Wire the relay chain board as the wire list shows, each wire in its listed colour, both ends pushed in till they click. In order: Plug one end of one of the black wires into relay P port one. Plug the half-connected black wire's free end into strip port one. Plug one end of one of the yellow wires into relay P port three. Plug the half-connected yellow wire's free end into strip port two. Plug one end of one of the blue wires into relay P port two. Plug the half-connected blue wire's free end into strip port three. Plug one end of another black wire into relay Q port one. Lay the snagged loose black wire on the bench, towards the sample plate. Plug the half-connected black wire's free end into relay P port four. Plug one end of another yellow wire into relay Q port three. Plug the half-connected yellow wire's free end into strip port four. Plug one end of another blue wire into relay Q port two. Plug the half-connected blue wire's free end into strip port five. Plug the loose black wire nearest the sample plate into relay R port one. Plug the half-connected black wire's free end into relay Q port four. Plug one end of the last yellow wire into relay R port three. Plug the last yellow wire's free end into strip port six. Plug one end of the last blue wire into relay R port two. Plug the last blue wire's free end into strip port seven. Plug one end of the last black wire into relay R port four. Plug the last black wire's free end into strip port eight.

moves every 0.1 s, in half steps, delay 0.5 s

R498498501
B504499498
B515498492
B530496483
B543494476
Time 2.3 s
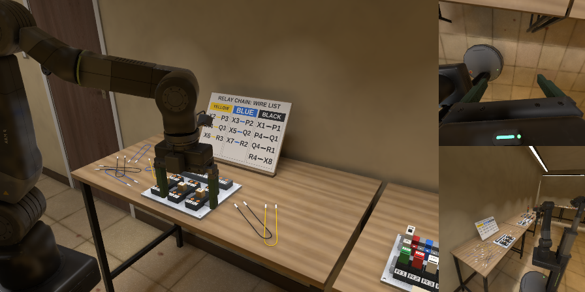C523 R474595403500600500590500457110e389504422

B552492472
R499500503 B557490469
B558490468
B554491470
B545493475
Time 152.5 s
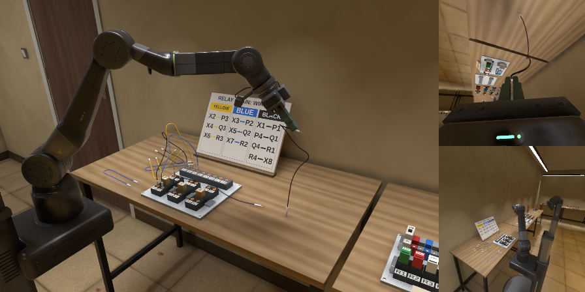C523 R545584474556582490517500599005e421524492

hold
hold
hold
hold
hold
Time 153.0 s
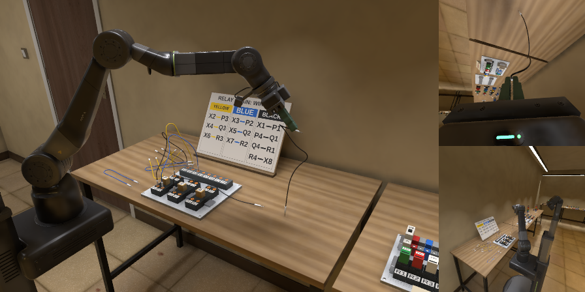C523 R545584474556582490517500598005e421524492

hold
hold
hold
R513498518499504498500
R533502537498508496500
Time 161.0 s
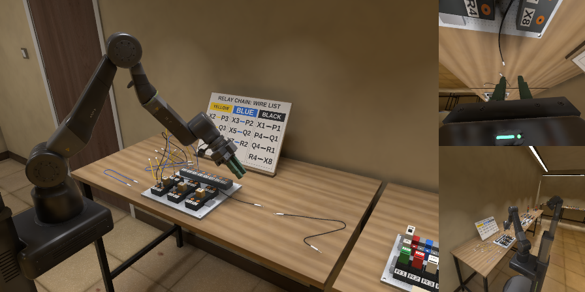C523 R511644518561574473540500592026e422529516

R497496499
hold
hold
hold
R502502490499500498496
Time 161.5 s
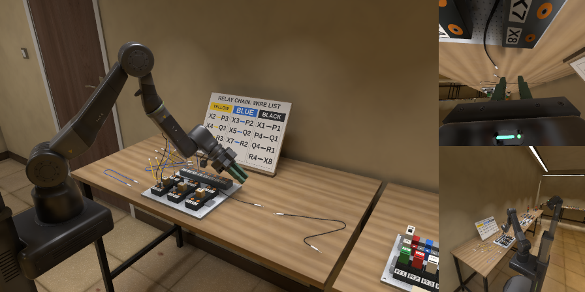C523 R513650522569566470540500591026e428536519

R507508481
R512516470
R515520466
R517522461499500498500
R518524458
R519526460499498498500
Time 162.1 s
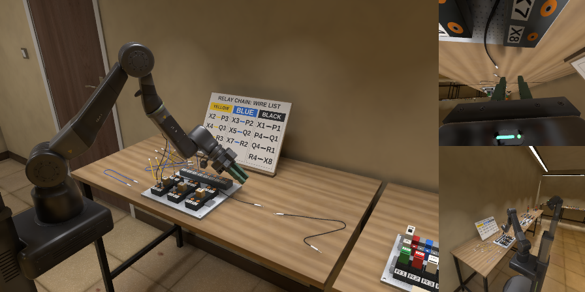C523 R514651520570565469540500591026e429536517

R516526464
R512524470499500498500
R509522476
R506520484
R502516490
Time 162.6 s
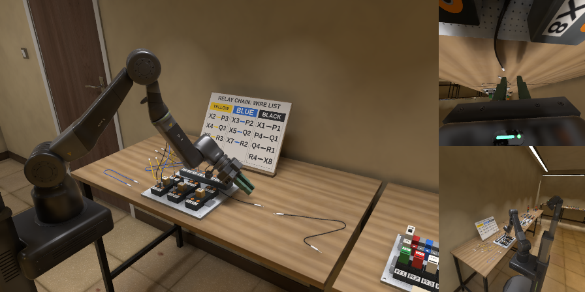C523 R519658510570564469540500592022e436542510

R500512496
R499506498
R497502499
hold
hold
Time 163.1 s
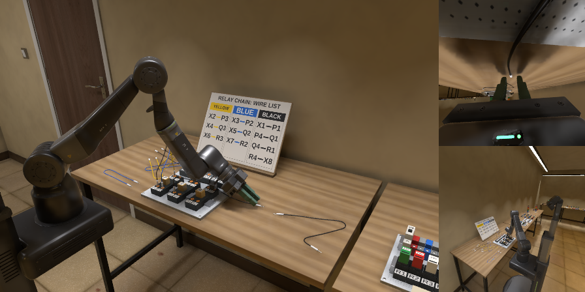C523 R522664504571564469540500592022e441547506

R497500499500500500478
hold
hold
hold
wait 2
R498496501
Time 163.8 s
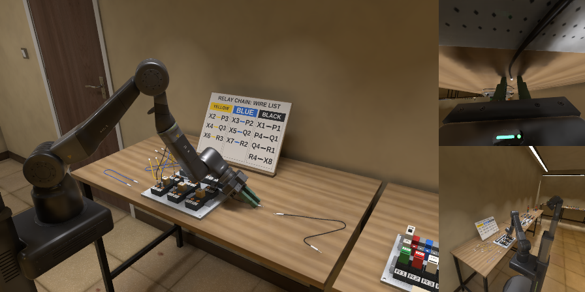C523 R522665504571563469540500592021e442547506

R498488501
R497476499
R497464499
R497468499
R498484501
hold
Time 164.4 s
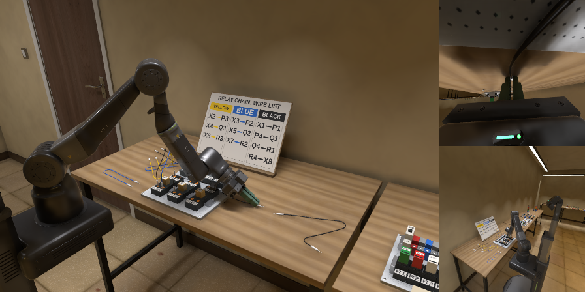C523 R522665504571564469540500592005e441547506

hold
R497496499
R492484502
R482462509501500502500
R474448515503502507500
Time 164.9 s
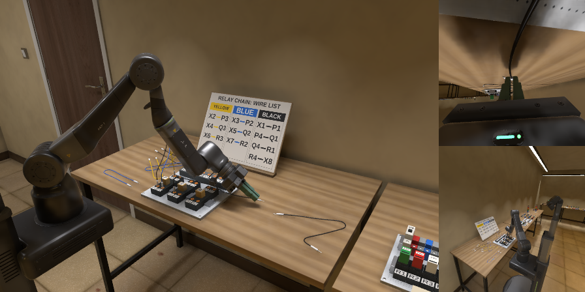C523 R522659504571564469540500592005e439543506

R470446516507502514500
R472452516509504518500
R472460516509504518500
R472468516508504516500
R472472516508504516500
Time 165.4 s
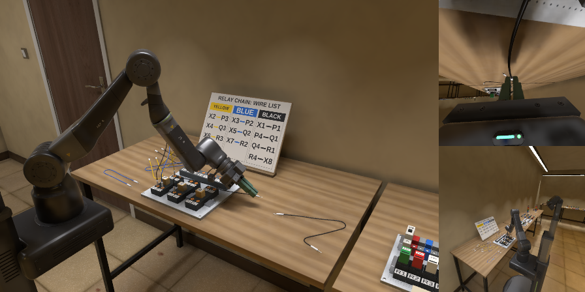C523 R519653506569566470540500592005e433537507

R471474514507504519500
R469476515507504519500
R465480519510504522500
R457480522512504525500
R448482527514506529500
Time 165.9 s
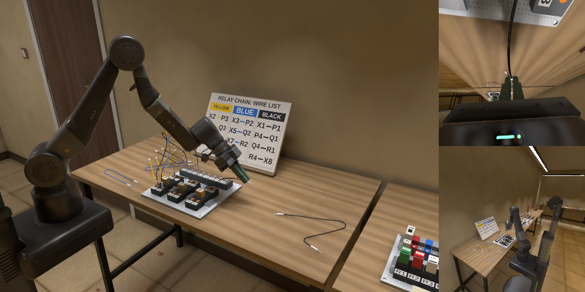C523 R512643510557578474543499590005e422528512

R438486534519506535500
R428492541522508543500
R420498547527508547500
R415504549528508551500
R413504550531508552500
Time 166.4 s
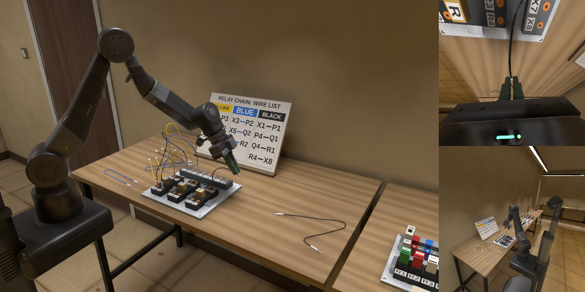C523 R502638516538591480546500589005e414522515

R409506550531510552500
R405506552533510551500
R402508555532510549500
R400512556531510547500
R405522552528508540500
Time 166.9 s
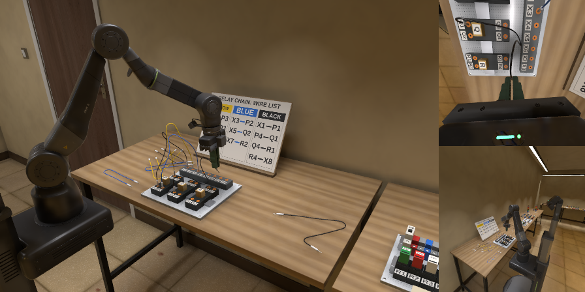C523 R482637528496600503552500585005e412521514

R420536542520506528500
R443544529510504517500
R467546514
R486534504501500502500
hold
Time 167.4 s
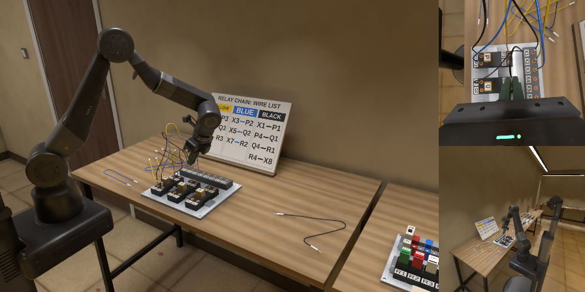C523 R457641544457585532559499581005e417524515

R496502497
hold
hold
R499504498
R499510498
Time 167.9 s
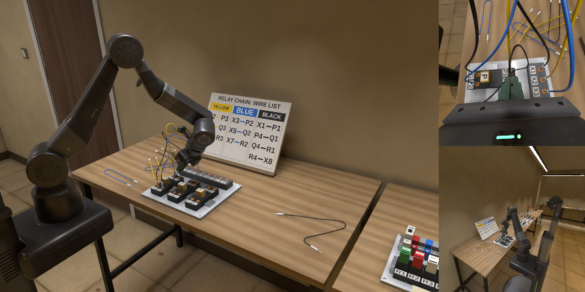C523 R449650548451579537560500580005e421529518

R499510498
R497508499
R497508499
R497508499
hold
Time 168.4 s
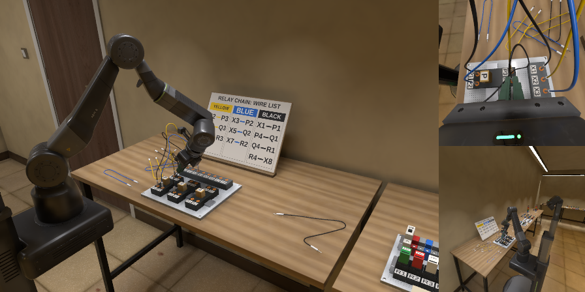C523 R449651548451579537560500580005e422529518

hold
hold
R498506501
R498508501
R498508501
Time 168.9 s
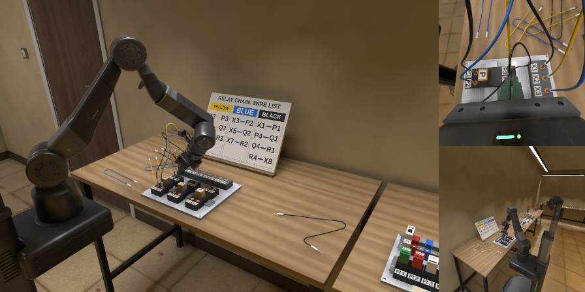C523 R449653548451579537560500580005e423531518

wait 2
R497508499
R497512499
R498516501
R496520502
R496522502
R496522502
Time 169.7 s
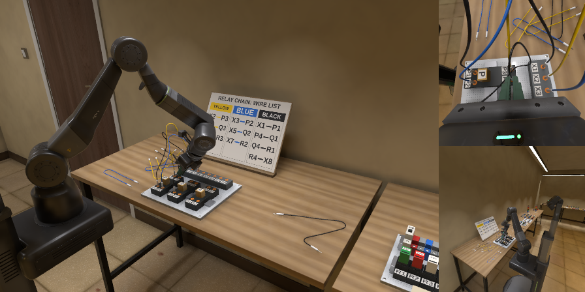C523 R449654548451579537560500580005e424531518

hold
hold
hold
R496506502
R496500502
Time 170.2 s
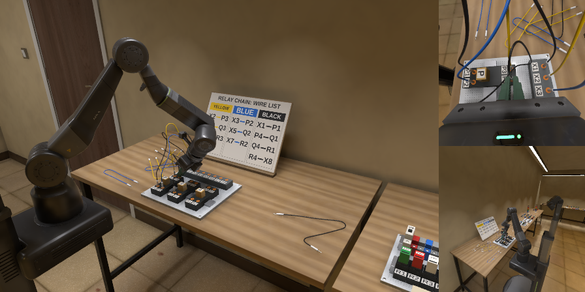C523 R449655548450578538560500580006e425532519

hold
R497498499
hold
hold
R497498499500500500510
R498498501500500500508
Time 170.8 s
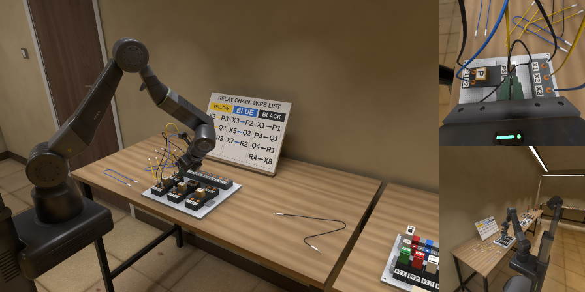C523 R449655548451579537560500580005e424532519

hold
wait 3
R494492501
R490478502
R489466505
R488464508
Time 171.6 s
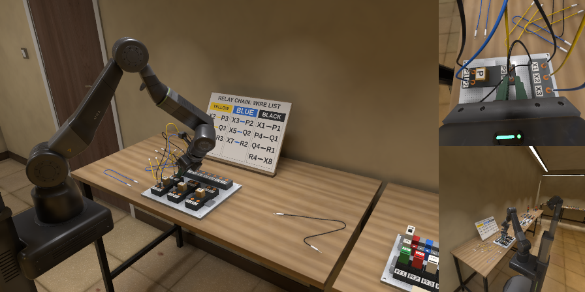C523 R449655548451579537560500580013e424532519

R489472505
hold
hold
R500500500500500500495
hold
R497498499
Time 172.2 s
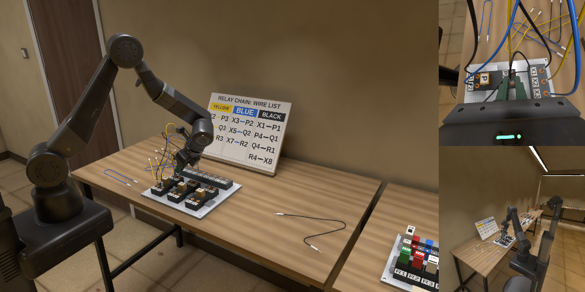C523 R447649549451579537560500580013e419527518

hold
hold
hold
R497500499
R497504499
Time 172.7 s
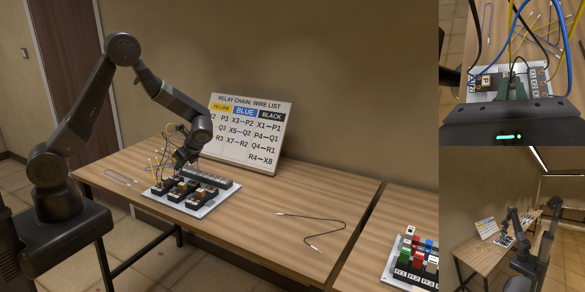C523 R447648549451579537560500580013e419527518

R497508499500500500495
R497506499
R498506501
R497510499
R497516499
R497522499
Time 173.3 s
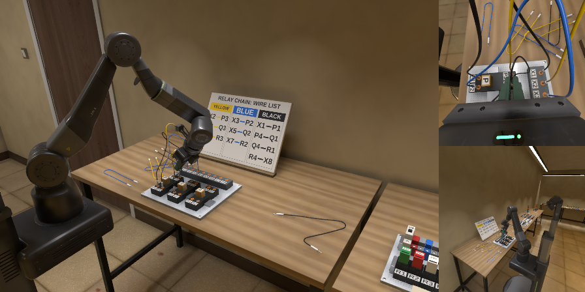C523 R447649549451579537560500580005e420528518

R496528502
R496522502
R496520502
R496510502
R496500502
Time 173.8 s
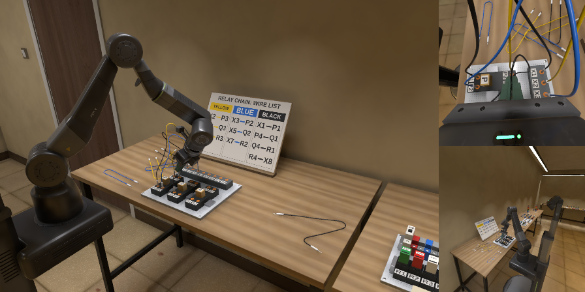C523 R447651549451579537560500580002e421529519

R496498502
R496498500
hold
hold
R498506501
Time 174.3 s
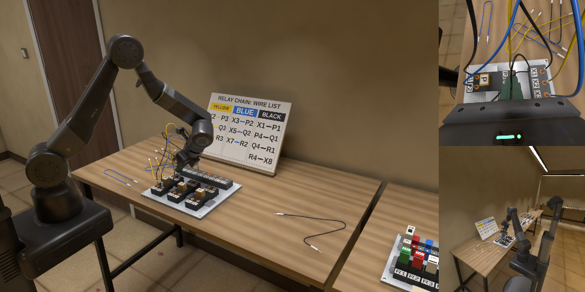C523 R447651549451579537560500580002e421529519

R498512501
R497518499
R497528499
hold
hold
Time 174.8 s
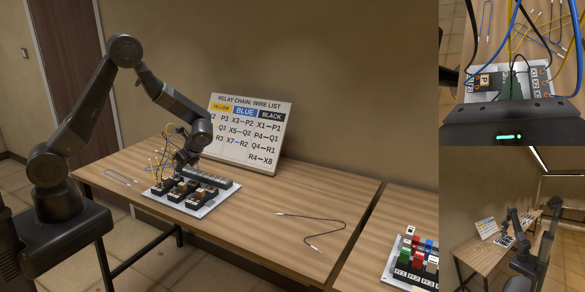C523 R447651549451579537560500580002e421529519

R496514502
R496500502
R496498502
hold
hold
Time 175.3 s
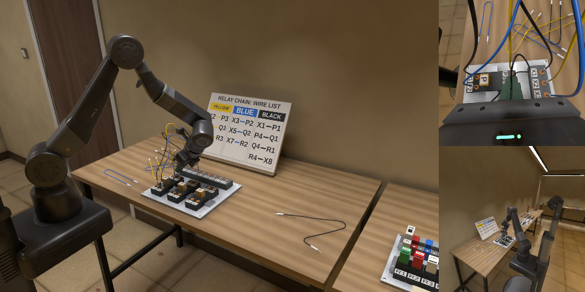C523 R447651549451578538560499580002e422530519

R497496499
R497494499
hold
R497496499
hold
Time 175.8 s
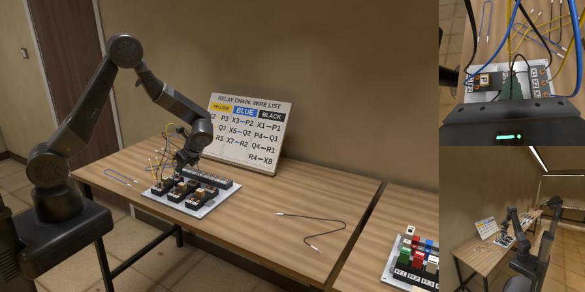C523 R447650549451579537560500580002e421529519

hold
R498498501500500500512
R498500501
hold
R497498499
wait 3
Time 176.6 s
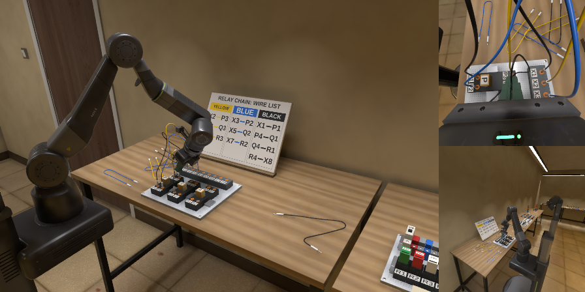C523 R447650549451579536560500580002e420528519

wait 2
R506476495
R518452487499502498500
R537430480497516493500
R554422479491530491500
R568426481488542488500
R575436485484552485512
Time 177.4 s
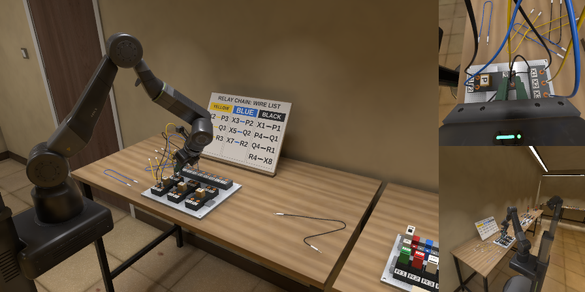C523 R448648549451579536560500580014e420528518

R564434490481556487500
R549428492479556488500
R530424497478554491500
R512420501477556493500
R494422507476556496500
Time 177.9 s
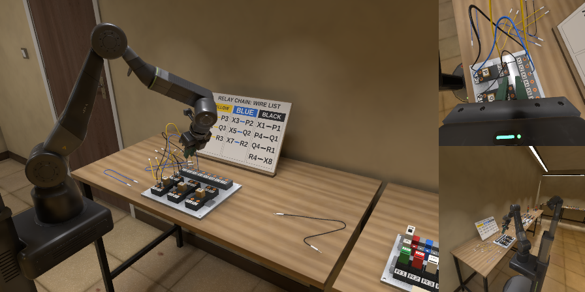C523 R464630544471586541581500558014e410518510

R482426513477556498500
R472438524476554500500
R461450534477554502500
R454468544478556504500
R450482548477556508500
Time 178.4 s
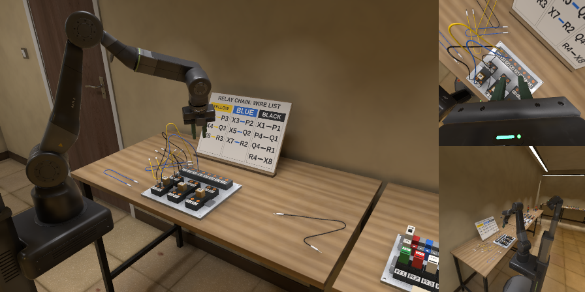C523 R471609543497596529600501510026e393509507

R450494553479556512500
R448502553480556514500
R449506551483556515500
R449508551484556517500
R450508553484556518500
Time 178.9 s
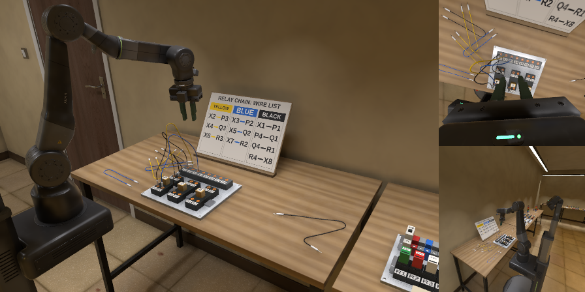C523 R461598553503600507591500459026e381506510

R451510552487556519500
R451510552490556520500
R451508552491556522500
R451510552494556525500
R451512552499556525500
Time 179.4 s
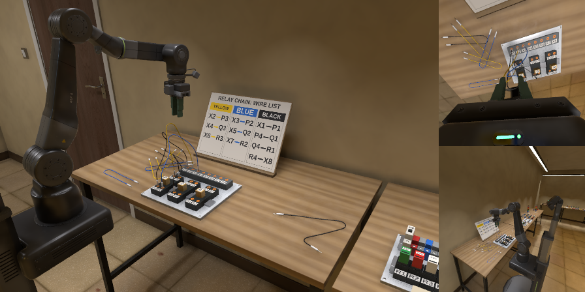C523 R447599568488599491558500419026e384510521

R453514551500556524500
R456520552500556524500
R458530551505556524500
R460538546507556523500
R464546541508556523500
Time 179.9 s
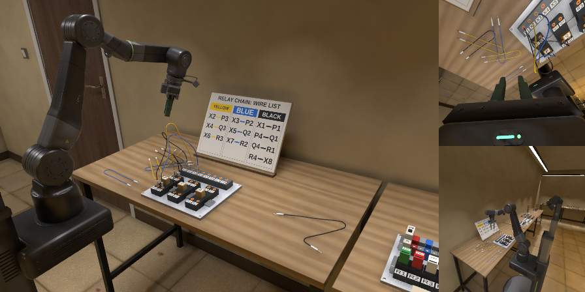C523 R435602582464593497510500400026e388514529

R469556537512556521500
R475566532514556520500
R481574525516556519500
R484584518517556516500
R487590515518556514500
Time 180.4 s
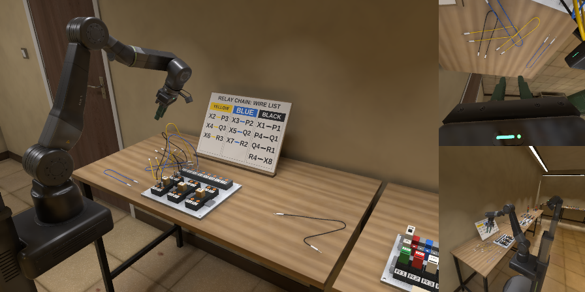C523 R424612596449583523459500409026e390516531

R489592514519554511500
R490592511520548508500
R491582509513532505500
R492564506505516502500
R494534501
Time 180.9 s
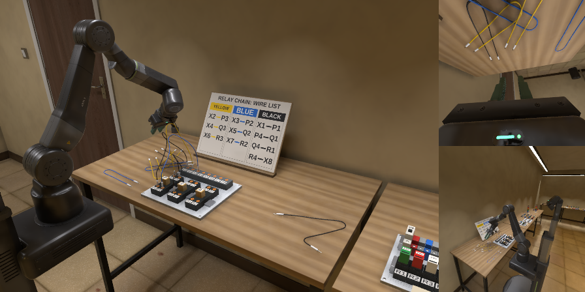C523 R418633603457568559419499442026e396519533

R496510497
hold
hold
hold
hold
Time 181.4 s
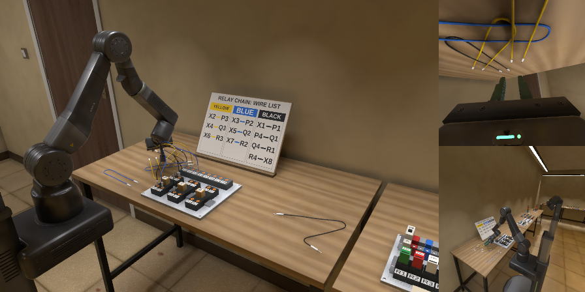C523 R416652606471560575407499464026e406528540

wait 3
R492518517499504498492
R487536533497508499500
R484546536497510499500
R483542530497508499500
R489536519499506498500
R494528510499504498500
